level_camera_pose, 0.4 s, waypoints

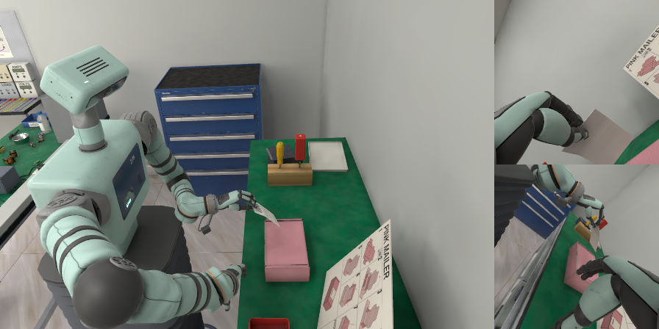R -78 768 581, 4 99 13, 34 -14 93, 81, tips 13 -10 103, 18 89 104, 4 90 105. L -24 717 854, 81 57 14, -57 82 -10, 0, tips 13 -36 104, 17 -45 105, 4 -44 104. Base. Camera 1745, -3 55 84, 100 6 0
R480692395504599513534486593081t500500500i500500500m500500500 L494679463581557514443582490000t500500500i500500500m500500500 B500500500

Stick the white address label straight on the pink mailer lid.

R511695412499600497528503596081i500501501m499500500 L514685452582557499443582506000t501489496i500508497m500505497
